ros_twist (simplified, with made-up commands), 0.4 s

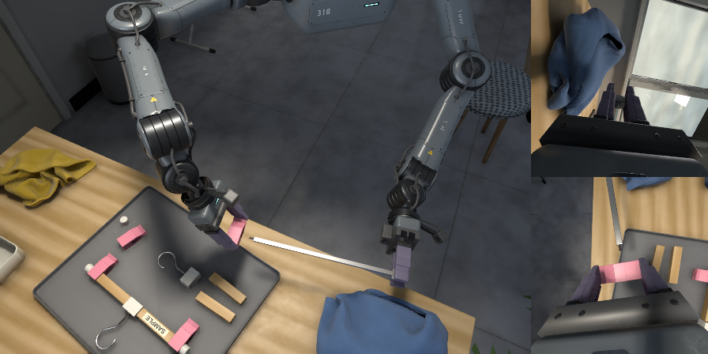R 560 -415 884, 23 42 -88, 88 -48 1, 66. L 747 -107 875, 87 -48 0, 1 1 100, 20. Camera 985 -420 1630, -59 11 -80, 23 97 -3

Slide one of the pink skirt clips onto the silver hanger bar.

right_twist: {linear: {x: -0.011, y: 0.030, z: 0.011}, angular: {x: 0.00, y: 0.00, z: 0.00}}
right_gripper: {position: 0.056}
left_twist: {linear: {x: 0.000, y: 0.000, z: 0.000}, angular: {x: 0.00, y: 0.00, z: 0.00}}
left_gripper: {position: 0.000}
